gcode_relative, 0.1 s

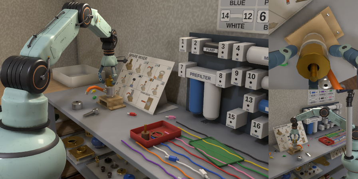R 547 319 145, 0 1 -100, -94 -35 0, 60, tips 0 -38 146, 33 19 146, -33 19 147. Base. Camera -345 -907 547, 63 72 -29, 75 -66 -1

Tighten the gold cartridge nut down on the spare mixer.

G91 G1 X0.3 Y0.3 Z0.2 A0.0 B-0.1 C-0.8 S51.7
M100 (thumb) 0.0 -3.0 -1.0
M100 (index) 2.0 1.0 -1.0
M100 (middle) -1.0 0.0 -1.0
